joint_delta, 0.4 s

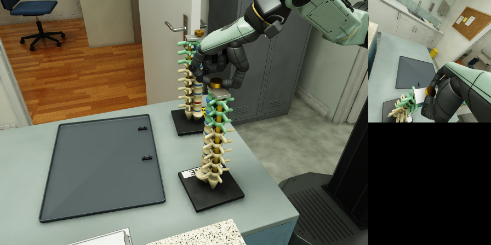R joints -14 27 92 -29 -95 47, 707 68 338, 1 2 -100, 75 -66 0, 11, tips 23 35 128, 24 77 129, 8 54 75, -13 51 67. Torso joints 841. Base. Camera 974 610 686, -26 -75 -60, -95 32 0

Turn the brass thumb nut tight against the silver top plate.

R467588341401368804489t500510497i502490496m500500500r500500501 B500500500
